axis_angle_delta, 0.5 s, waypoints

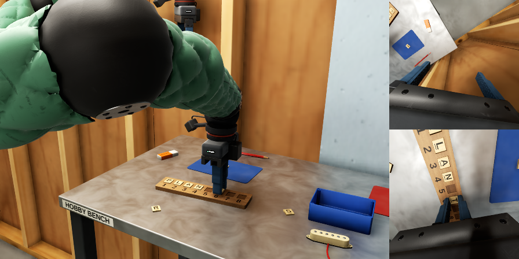R 801 13 26, 0 0 -100, 62 79 0, 19. L 809 444 299, 0 0 -100, 0 100 0, 110. Camera 565 -759 434, 21 92 -32, 97 -22 0

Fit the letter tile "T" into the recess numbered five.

right position: -1.8 1.4 0.4; rotation: -0.11 0.11 0.99 0.5; gripper: 0.0
left position: 0.0 0.0 0.0; rotation: 0.65 -0.76 0.05 0.1
